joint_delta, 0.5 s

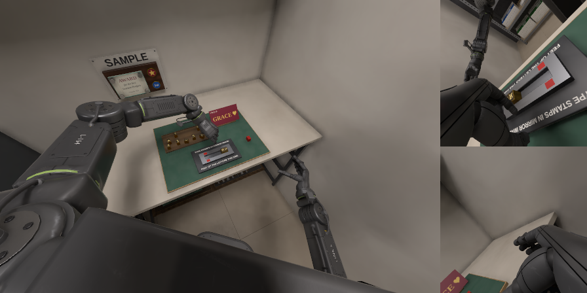R joints -17 17 -4 102 -48 9 146, 485 -191 74, 61 78 -10, 79 -61 6, 81, tips 13 -10 103, 18 89 104, 3 90 105, -11 90 102, -24 88 86. L joints 74 38 -98 67 128 -63 -117, 545 159 69, 24 -15 -96, 56 83 1, 17, tips 12 -18 104, 13 -60 106, 5 -37 61, -9 -34 53, -18 -33 48. Torso joints 763. Base. Camera 124 17 623, 57 14 -81, 23 -97 0

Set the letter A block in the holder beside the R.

R500499500499500501500500 L464562536467509601557501t500499500i500501500m500500501r500500501l500500502 B500500500
